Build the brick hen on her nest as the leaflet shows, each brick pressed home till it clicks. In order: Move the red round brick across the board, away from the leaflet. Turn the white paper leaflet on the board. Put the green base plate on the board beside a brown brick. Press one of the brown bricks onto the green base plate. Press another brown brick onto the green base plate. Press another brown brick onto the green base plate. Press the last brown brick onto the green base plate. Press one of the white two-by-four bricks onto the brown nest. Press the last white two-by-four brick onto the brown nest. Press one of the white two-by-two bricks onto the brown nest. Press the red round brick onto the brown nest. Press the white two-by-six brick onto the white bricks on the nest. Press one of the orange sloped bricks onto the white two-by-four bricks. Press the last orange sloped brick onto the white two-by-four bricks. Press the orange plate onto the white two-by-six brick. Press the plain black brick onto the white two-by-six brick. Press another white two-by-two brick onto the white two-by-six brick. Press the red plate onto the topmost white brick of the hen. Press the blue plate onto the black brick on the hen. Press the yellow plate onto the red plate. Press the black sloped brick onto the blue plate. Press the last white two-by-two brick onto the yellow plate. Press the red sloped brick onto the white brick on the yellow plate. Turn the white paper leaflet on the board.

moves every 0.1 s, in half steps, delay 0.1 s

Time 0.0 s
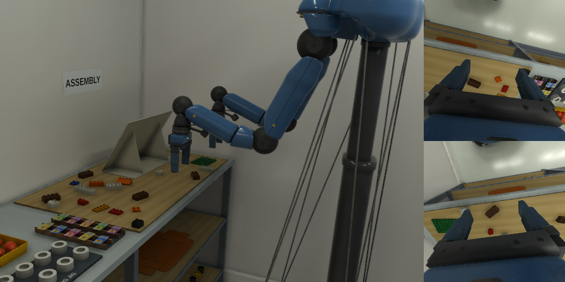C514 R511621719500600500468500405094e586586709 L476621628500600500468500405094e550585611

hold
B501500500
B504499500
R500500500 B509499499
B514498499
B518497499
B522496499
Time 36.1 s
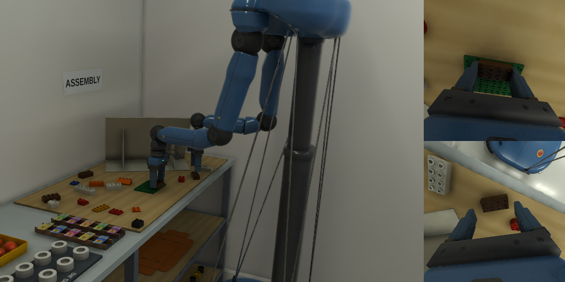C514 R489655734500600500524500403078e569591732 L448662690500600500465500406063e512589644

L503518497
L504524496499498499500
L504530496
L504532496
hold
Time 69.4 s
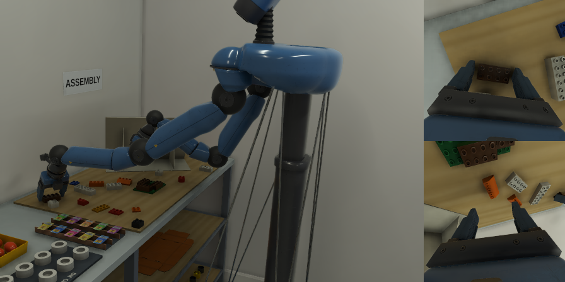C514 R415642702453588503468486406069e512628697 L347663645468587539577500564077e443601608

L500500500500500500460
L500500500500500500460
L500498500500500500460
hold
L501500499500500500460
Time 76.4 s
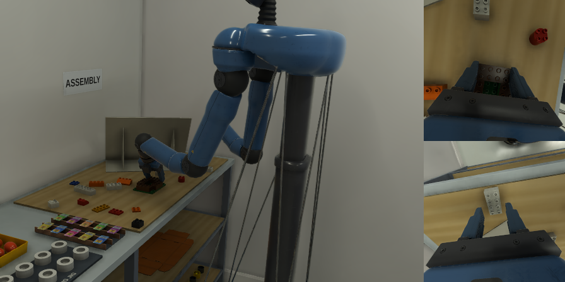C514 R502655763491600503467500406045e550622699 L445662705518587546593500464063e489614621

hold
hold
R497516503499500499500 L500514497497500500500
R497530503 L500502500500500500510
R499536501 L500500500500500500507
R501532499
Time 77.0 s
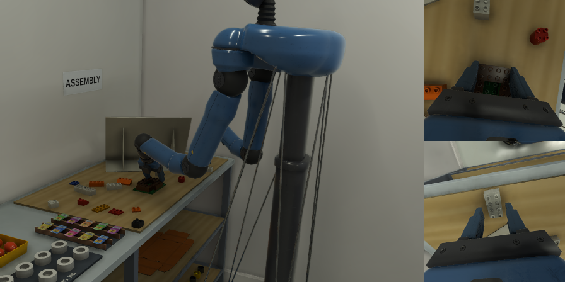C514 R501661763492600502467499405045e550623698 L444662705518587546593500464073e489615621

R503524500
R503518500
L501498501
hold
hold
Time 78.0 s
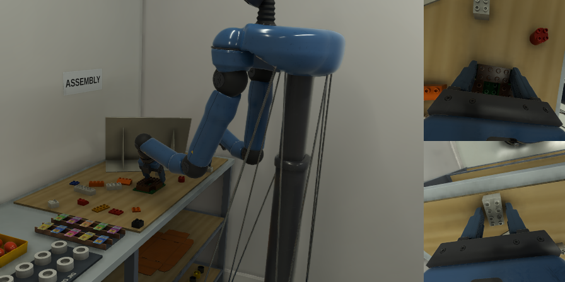C514 R502665763492600503467500406031e551622697 L445662705518587546593500464070e489615621

R500500500500500500469
hold
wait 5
R500484500 L500486500
R497470497 L499470499
R483460478 L490454495497504503500
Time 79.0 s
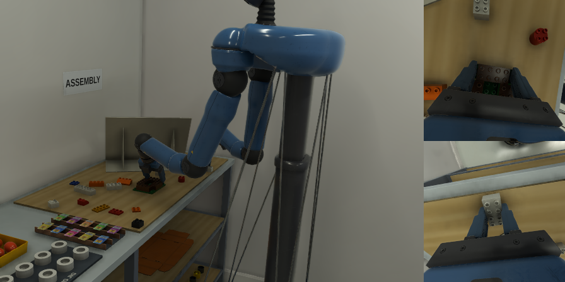C514 R501662763492600503467500406030e551622698 L444660705518587546593500464070e489615621

R464456457 L477444489495510507500
R448464439500502500500 L450450477489522515500
R438474427 L425464467485532522500
R432484421 L413478463482538524500
R429488421 L410486460480540523500
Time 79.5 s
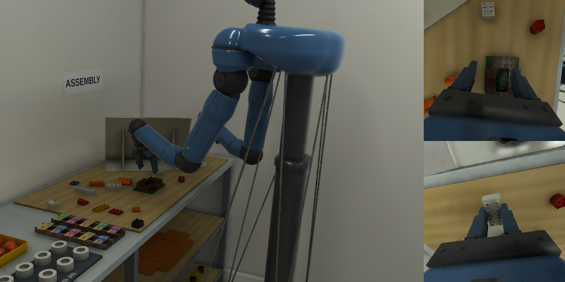C514 R489653748492600504466501406030e550622697 L432648699514593535584508446070e479609627

R431492420 L409492458479540521500
R431494420499502501500 L409496458478542520500
R430494418 L412500458476542518500
R430496418 L416502463478540517500
R429498421 L427508469482536513500
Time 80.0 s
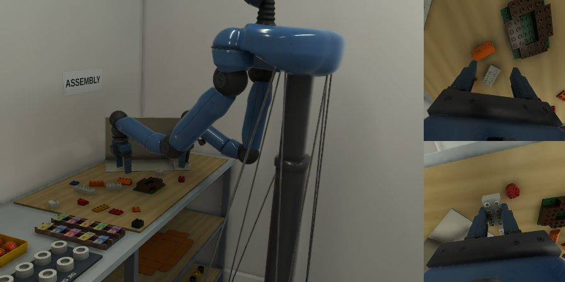C514 R470651726492600504465501406030e543622698 L407647688505599511555506416070e465596633

R429500421497502500500 L445514474484528509500
R430500418 L466516482490516507500
R431500420 L482514492496508504500
R431504420 L495508497
R434506423
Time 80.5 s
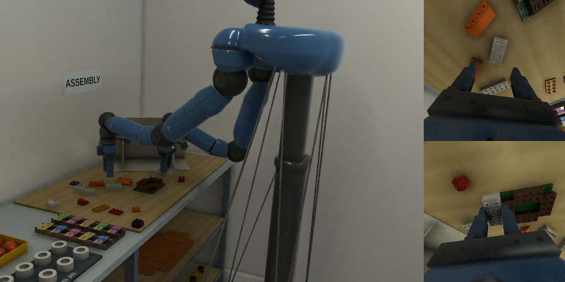C514 R451651703493600503465501406030e529619696 L395650683500600500538500407070e460591635

R442508432
R452512446499502501500
R469514466
R485514484
R495508494
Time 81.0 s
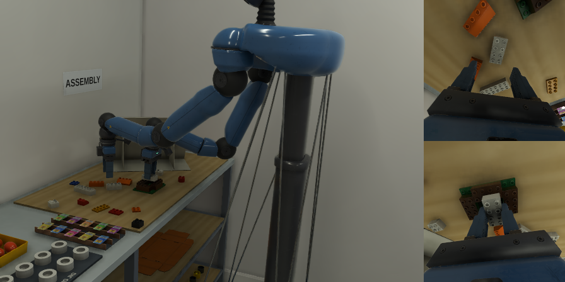C514 R438655688493600503464500407030e520616693 L395651683500600500538500407070e460591635

hold
hold
hold
R499504501
R497506503
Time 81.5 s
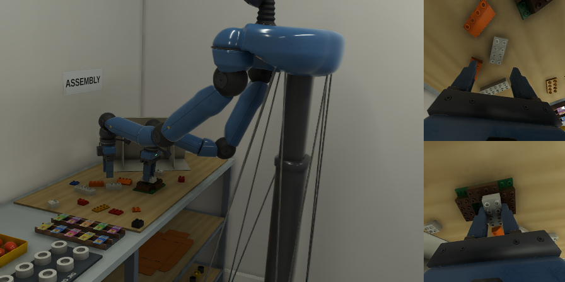C514 R438656688492600503464500407030e520616693 L396650683500600500538500407070e460591635

R497506503
R499504501
R500504500
R501504499
R501504499
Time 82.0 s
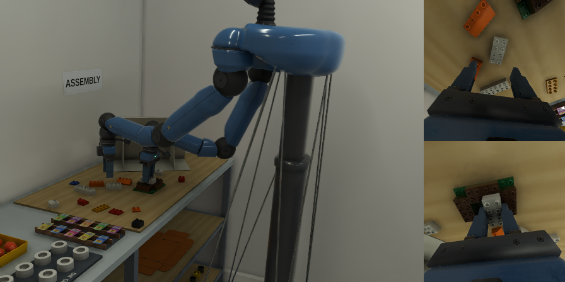C514 R438657689492600503464500407030e520616693 L396650683500600500538500407070e460591635

R500504500
R500508500
R501512501
R501516501
R501518501500500497500
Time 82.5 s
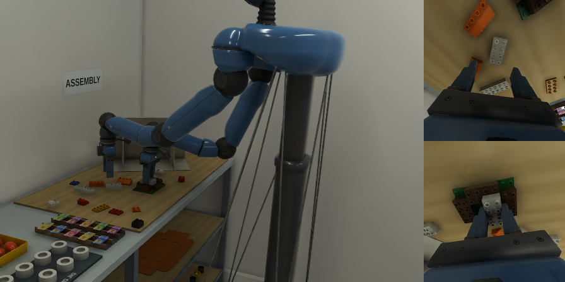C514 R438658689492600503464500407031e520616693 L396650683500600500538500407070e460591635

hold
hold
R501508501500500500500
R500502500500500500510
R500500500500500500507
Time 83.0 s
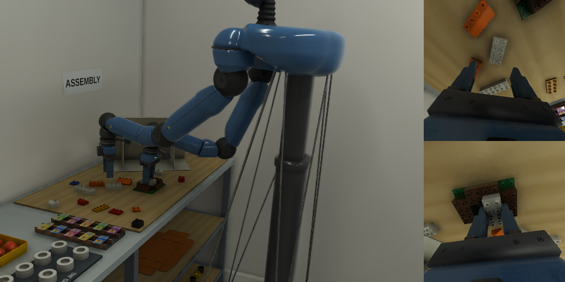C514 R438658689492600503464500407030e520616693 L396651683500600500538500407070e460591635

hold
hold
R501496499 L500498500500498500508
R500486500 L501500501500490500500
R500472500 L503502500500480500500
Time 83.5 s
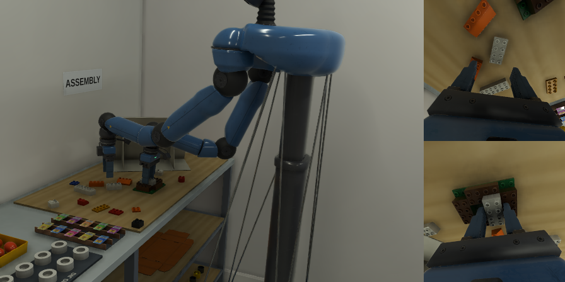C514 R438657689492600503464500407037e520616693 L396650683500600500541500409070e460591635

R500450506500496506500 L506502500500462500500
R499432511500490508500 L508502500500446500500
R498438518499482514500 L510502502500438500500
R497456524499480520500 L510502502500436500500
R499478520499484517500 L508502503500436500500
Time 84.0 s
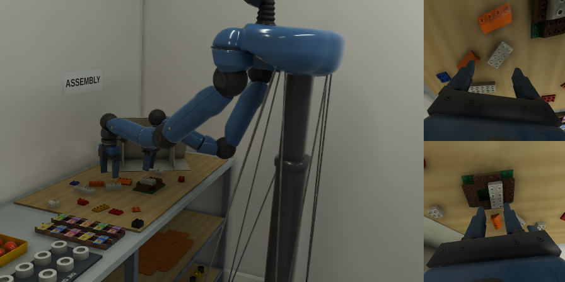C514 R437642693479598500477495403037e522617694 L398651683500600500583500445078e461592635

R498492513501490510500 L508502503500436500500
L508502503500434500500
R500500500501498501500 L510504502500434500500
L508506500500436500500
L508506500500438500500
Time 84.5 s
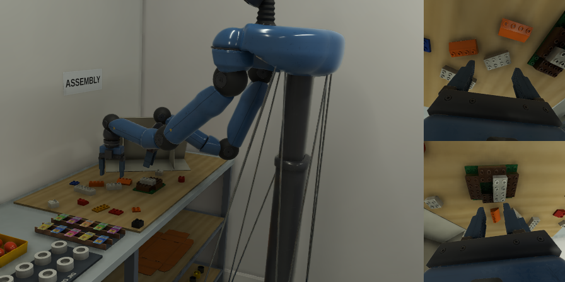C514 R437642694476597500480495402037e524618695 L400652684500600500600500498078e463594635

L508506503500444500500
L507510505500452500500
L504512502500468500500
L503510500500482500500
L501506499500492500500
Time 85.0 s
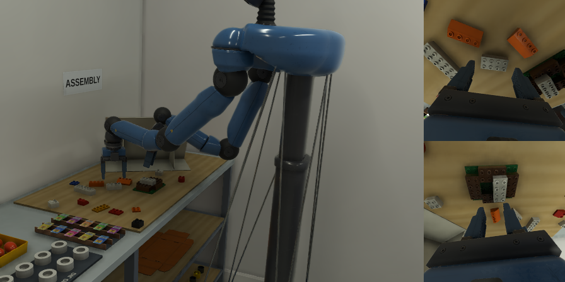C514 R437642694476597500480495402037e524618695 L401655684500600500594500535078e464595635

hold
hold
hold
L500514497
L502530496
L502536496
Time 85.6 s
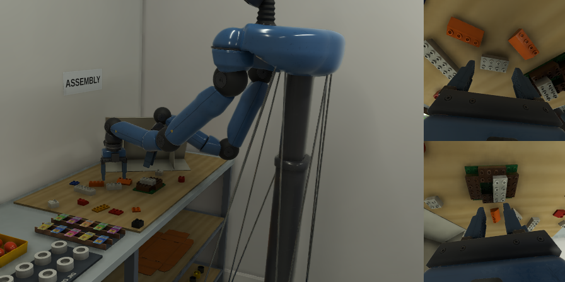C514 R437642694476597500480495402037e524618695 L402659684501600500593500536078e464595634

L499534499
L500526500
L500516500
L500508500
hold
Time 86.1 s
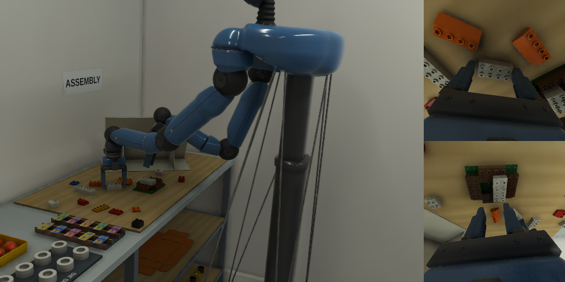C514 R437642694476597500480495402037e524618695 L401665684501600500593499536078e463594635

hold
L501498501500500500460
L501498501500500500460
L500500500500500500460
hold
L500498500500500500460
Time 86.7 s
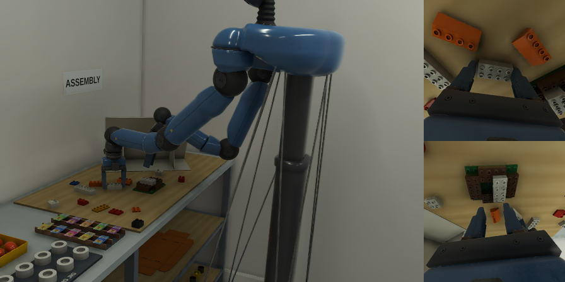C514 R437642694476597500480495402037e524618695 L402665684501600500593500536063e463594635

L500498500500500500490
L500500500500500500490
L500500500500500500490
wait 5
R512496505500500503500 L501488499
R528494513501502507500 L503476500
R551492524502504511500 L517466504500508500500
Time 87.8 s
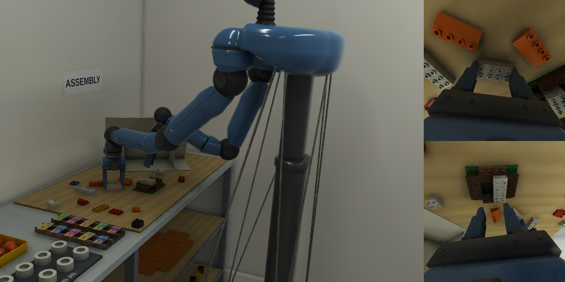C514 R439641695473596501480495402037e527619695 L401663684500600500593499536063e464595634

R570488534505504517500 L533460510500518500500
R583486539505504520500 L554454516499530499500
R586490539505504520500 L571450520499540499500
R573498534505502517500 L581456524499544499500
R555506526504502513500 L586470528499546499500
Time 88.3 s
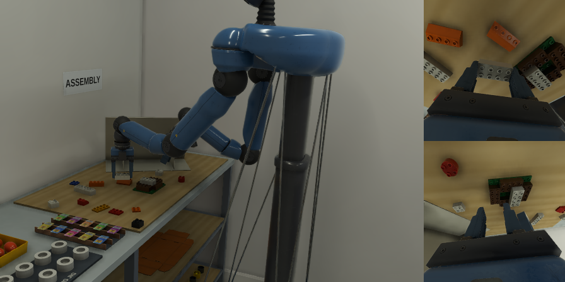C514 R459639704458591505477495403037e556622695 L415651688500600500599500511063e474602634

R533514516502502509500 L585486529499546499500
R515518508 L582500529500544500500
R504512502 L569510524501538499500
L557514519501530499500
L538512512500520500500
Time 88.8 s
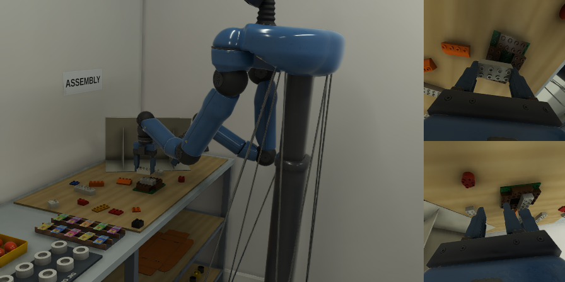C514 R465642708454588506477495403037e565622693 L436650695500600499596499471063e485608634

L522508507500510500500
L511504503500504500500
hold
hold
hold
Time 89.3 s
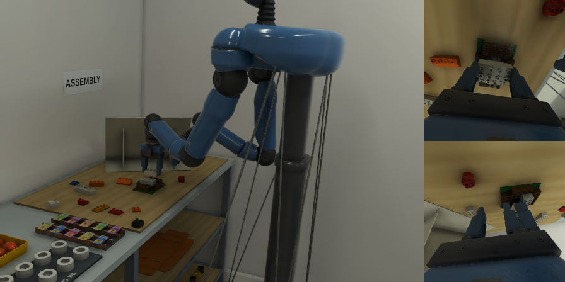C514 R465642707454588506477495403037e565622693 L441652697500600499593500464063e487608634

L499502499
L499506496
L502508496
L501510499
L499516499
L500520497
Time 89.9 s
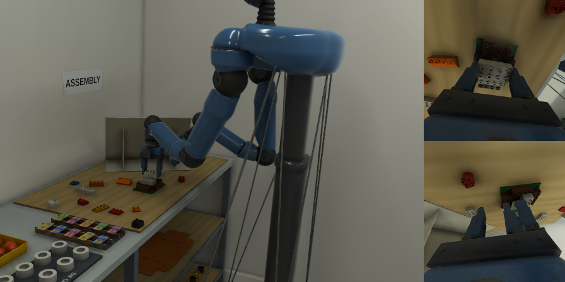C514 R465642707454588506477495403037e565622693 L441654696500600499593500464063e487609633

L500516497
L499512499
L499508499
L501504499
L501504499
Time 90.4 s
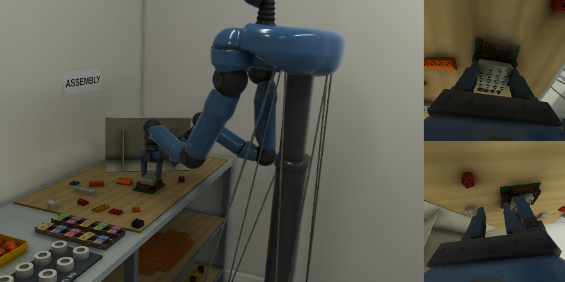C514 R465642707454588506477495403037e565622693 L441658696500600499593500464063e487609632

L500504500
L500508500
L500512500
L500516497
L500518497
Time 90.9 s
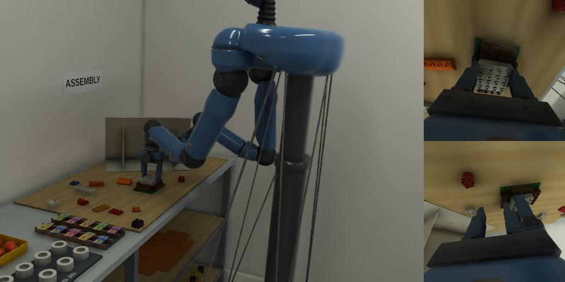C514 R465641707454588506477495403037e565622693 L441659696500600500593500464063e487609632

L500516497
hold
hold
L499508499500500500500
L500502500500500500510
L500500500500500500507
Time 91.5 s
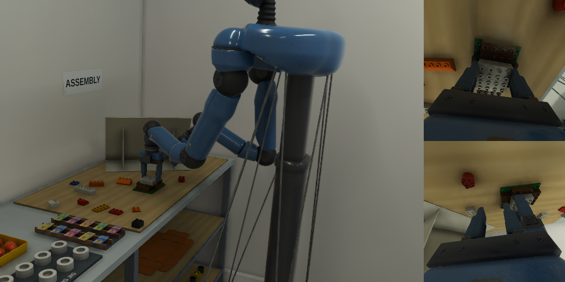C514 R465642707454588506477495403037e565622693 L441659696500600500593500464063e487610632

hold
hold
L500496500
L500484500
L499470499
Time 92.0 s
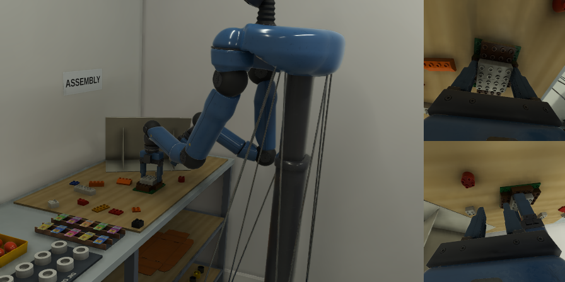C514 R465642707454588506477495403037e565622693 L441657696500600500593500464070e487609632

L488462492501496501500
L474462480503490503476
L448470460504480504500
L427480445507472505500
L416486436507466505500
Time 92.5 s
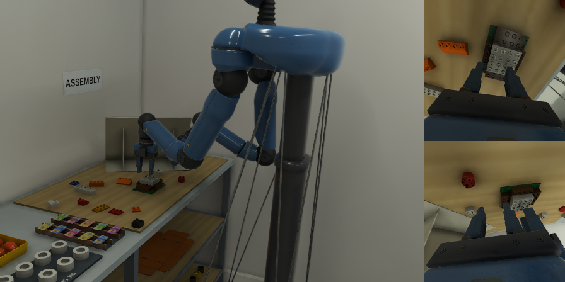C514 R465642708454588506477495403037e565622693 L430649688497600503597504478046e484610628

L414492434508466506500
L413496436508466506500
L414498437508466506500
L414498437510466505500
L414500434510466505500
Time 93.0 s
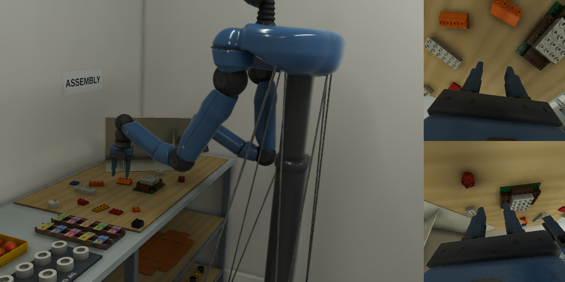C514 R465642708454588506477495403037e565622693 L403648667490599510599509514046e476609621

L414502434510468505500
L416502436511468503500
L414502434511466503500
L414502434511466503500
L413504436513468502500
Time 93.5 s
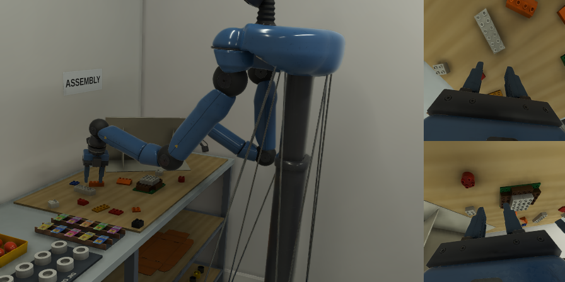C514 R465642707454588506477495403037e565622693 L382648651483597516590508543046e465605613

L414506437513468502500
L416508436513468502500
L418510439513468502500
L428512446511472501500
L443514457510478502500
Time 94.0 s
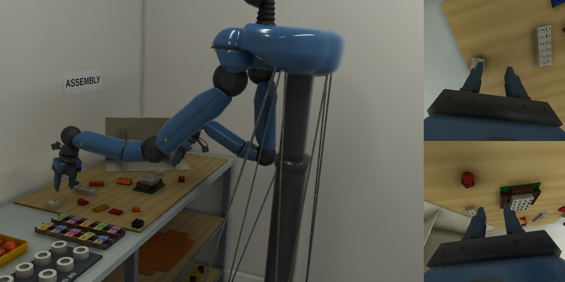C514 R465642707454588506477495403037e565622693 L359651634477595522573502568046e451595606

L463514471507486502500
L482512486503492500500
L493508495
hold
hold
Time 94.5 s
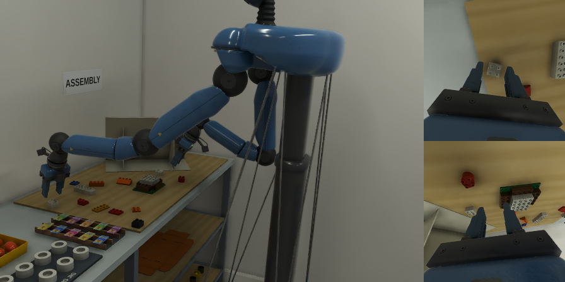C514 R465642707454588506477495403037e565622693 L354654629475594523568500573046e447591604

hold
hold
L504514502501510501500
L505530503501520501500
L504536502500514500500
L501532501
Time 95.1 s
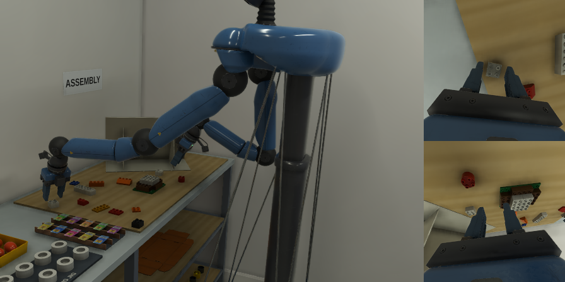C514 R465642707454588506477495403037e565622693 L355660630477594526574500567046e446590604

L500526500
L500516500
L500508500
hold
hold
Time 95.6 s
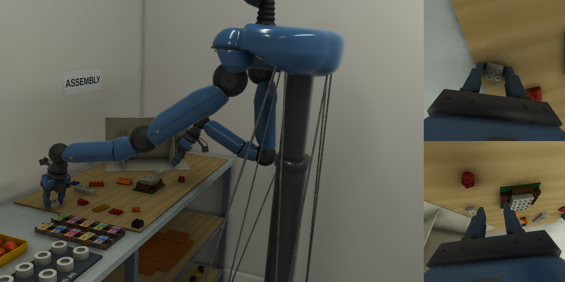C514 R465642707454588506477495403037e565622693 L355664630477594526575500567046e445588604

L500500500500500500460
L500500500500500500460
L500498500500500500460
hold
L501500499500500500460
L501500499500500500469
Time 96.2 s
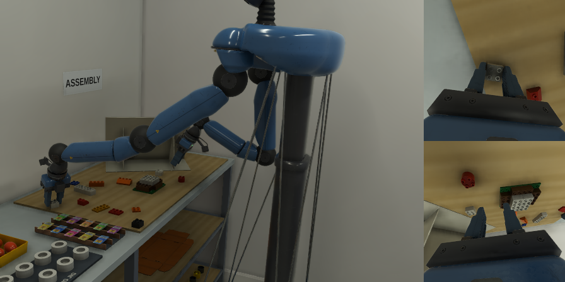C514 R465642707454588506477495403037e565622693 L355664630477594526575500567031e445588604

hold
L500500500
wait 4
R507504507500498492508 L500488500
R513510518500494482500 L503476503500502500500
R522520531499490466500 L518472514500506500500
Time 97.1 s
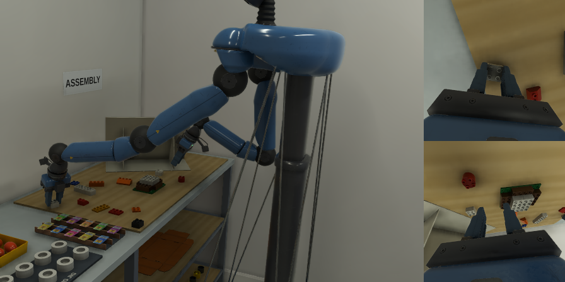C514 R466643709460591505479496402040e562622694 L355661630477594526575500566031e446589604

R530530540498488456500 L535470530499512499500
R529540538497488457500 L555472547496520498500
R524546530496490466500 L572474559496526498500
R515540516498494480500 L579478564497526497500
R507526507 L580480565497528497500
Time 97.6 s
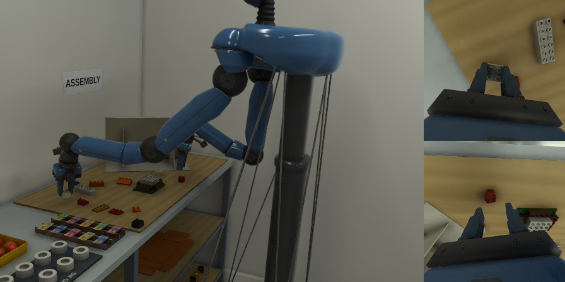C514 R473653718491600501488499401045e550622696 L370654643483595527586501551031e458601608

R501512501 L580484565499528499500
L580488565499528499500
L578488567499528499500
L578488567500528497500
L580490565500528497500
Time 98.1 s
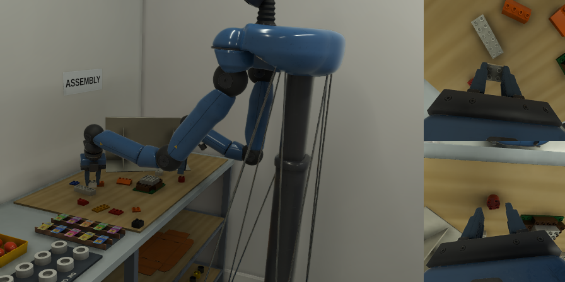C514 R473655718491600501488500401045e550622696 L390650660490595528596501529031e470608614

L580490565500528497500
L579490564501528499500
L579490564501528499500
L580492565501528499500
L578492567501528499500
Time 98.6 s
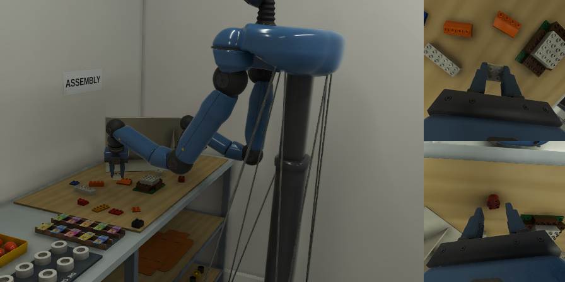C514 R473655718491600501488500401045e550622696 L412648678499595530600500503031e478611619

L578494567504528499500
L579496564504528499500
L579500564503528500500
L576506561504526499500
L565510552504522499500
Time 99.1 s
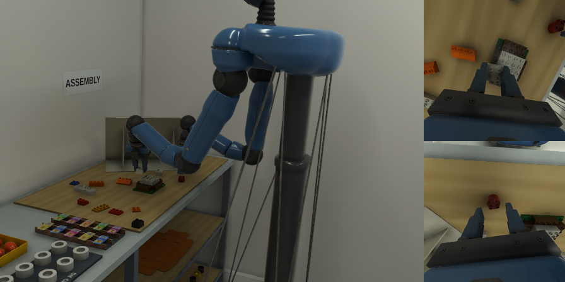C514 R473655718491600501488500401045e550622696 L436647698509595531596500474031e485612624

L551512543503518500500
L534512529501512499500
L520508517501508499500
L509502508
hold
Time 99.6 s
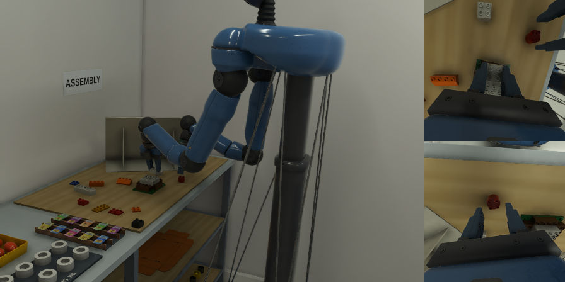C514 R473655718491600501488500401045e550622696 L444650705512594532593500463031e487612627

hold
L499508499
L499518499
L499522499
L499520499
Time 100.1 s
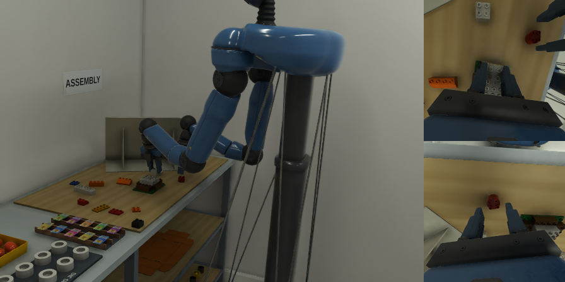C514 R473655718491600501488500401045e550622696 L444653705513594532593500463031e488612626

L499516499
L500512497
L500508497
L500504500
L500504500
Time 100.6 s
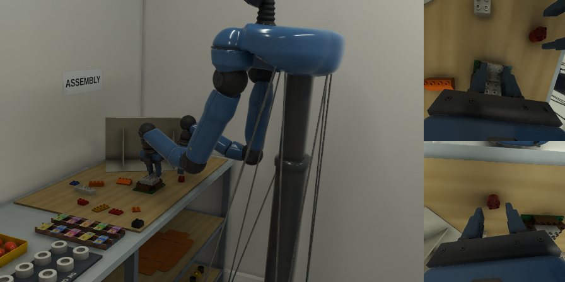C514 R473655718491600501488500401045e550622696 L444656705512594532593500464031e488612626

L500504500
L500508500
L501512499
R500500500 L500516497497500500500
L500520497
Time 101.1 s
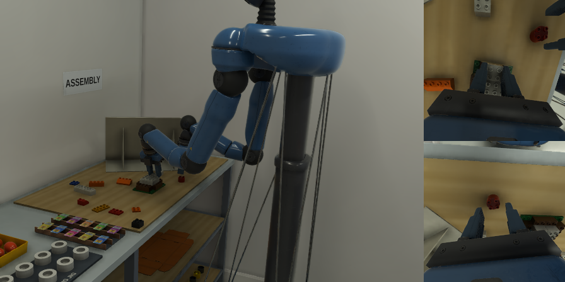C514 R473655718491600501488500401045e551622696 L444657705512594532593500464031e488612626

L500518497
hold
hold
R498516504 L501508499
R498532504 L500502500500500500510
R500536503 L500500500500500500507
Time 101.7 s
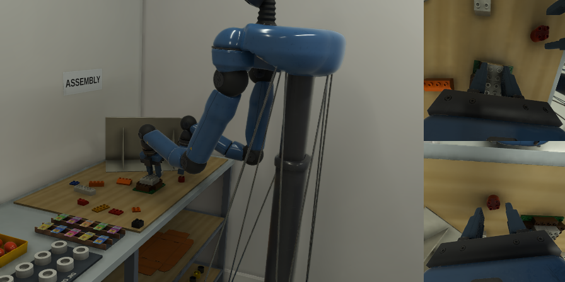C514 R473657718491600501488500401045e551622696 L444658705512594532593500464031e488613626

R500532500
R500526500
R501518499
R500508500
hold
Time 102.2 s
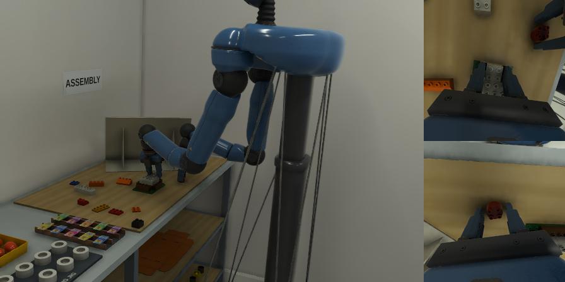C514 R473665718491600501488500401045e553622695 L444658705512594532593500464038e488612626

hold
R500500500500500500460
R500500500500500500460
R500498500500500500460
hold
R501500499500500500460
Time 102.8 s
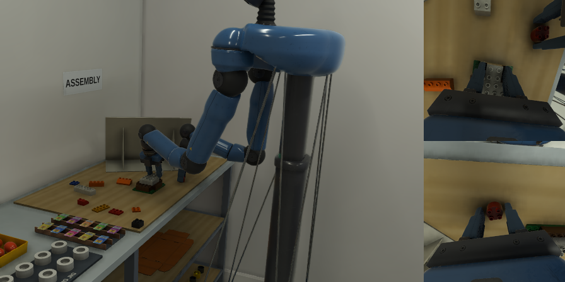C514 R473665718491600501488500401031e553622695 L444658705512594532593500464038e488612626

R501500499500500500469
hold
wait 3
L500484500
L499468499500502500500
L486458494501510504500
